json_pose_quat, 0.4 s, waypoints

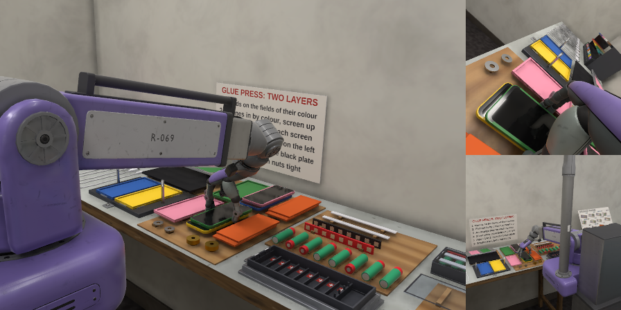R 565 143 831, 4 1 -100, 0 100 1, 68, tips 15 5 122, 24 88 123, 6 88 123, -9 31 76, -18 32 68. Base. Camera -128 -519 1237, 71 65 -27, 68 -73 2
{"arm": {"position": [0.565, 0.143, 0.831], "rotation": [0.019, 0.001, 1.000, 0.003], "gripper": 0.068, "thumb": [0.015, 0.005, 0.122], "index": [0.024, 0.088, 0.123], "middle": [0.006, 0.088, 0.123], "ring": [-0.009, 0.031, 0.076], "little": [-0.018, 0.032, 0.068]}, "base": [0.000, 0.000, 0.000]}

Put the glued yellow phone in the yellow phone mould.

{"arm": {"position": [0.565, 0.143, 0.835], "gripper": 0.052, "thumb": [0.017, 0.035, 0.118], "index": [0.023, 0.074, 0.124], "middle": [0.006, 0.073, 0.121], "ring": [-0.009, 0.030, 0.071], "little": [-0.016, 0.031, 0.062]}}
